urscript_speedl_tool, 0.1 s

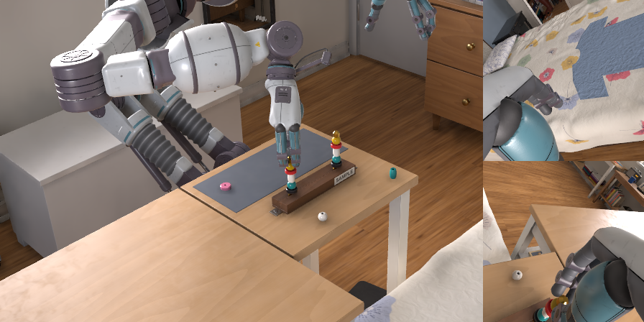R 43 933 1530, 0 100 1, -15 1 -99, 10, tips 21 43 154, 34 73 155, 9 74 155. L 329 790 1863, 0 100 0, -88 0 48, 119, tips 22 14 152, 30 -130 154, 6 -130 154. Camera 1058, -4 52 85, 100 7 0

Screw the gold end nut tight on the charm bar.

speedl(in_tool([-0.005, -0.001, 0.002, -0.02, -0.01, -1.58]), a=5) # right
rq_move(210) # right
set_thumb([0.000, 0.000, 0.000]) # right
set_index([0.000, 0.000, 0.000]) # right
set_middle([0.000, 0.000, 0.000]) # right
speedl(in_tool([0.000, 0.000, 0.000, 0.00, 0.00, 0.00]), a=5) # left
rq_move(0) # left
set_thumb([0.000, 0.000, 0.000]) # left
set_index([0.000, 0.000, 0.000]) # left
set_middle([0.000, 0.000, 0.000]) # left
